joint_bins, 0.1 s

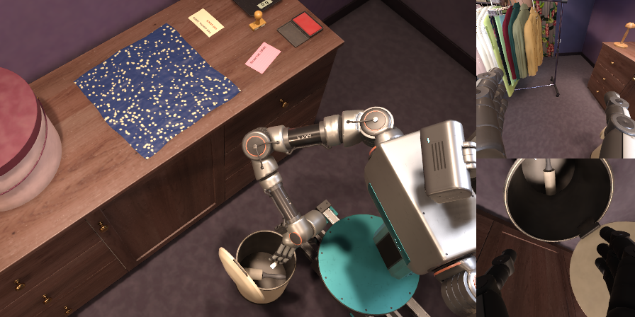R joints 69 25 -120 116 -150 81 -133, 388 -147 483, 43 -10 -90, 41 91 9, 108, tips 0 -63 145, 23 64 147, 0 63 147, -23 63 147. L joints 112 113 -30 135 -72 85 -59, 259 421 1166, 96 4 -26, 4 -100 0, 126, tips 0 76 145, 23 -74 147, 0 -74 147, -23 -74 147. Torso joints 484. Base. Camera 733 273 2230, -17 -42 -89, -94 34 2

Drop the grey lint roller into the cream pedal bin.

131 128 128 134 129 134 129 255 128 128 128 128 127 127 128 128 128 128 128 128 128 128 128 128 128 128 128 255 128 128 128 128 128 128 128 128 128 128 128 128 128 128 128 128
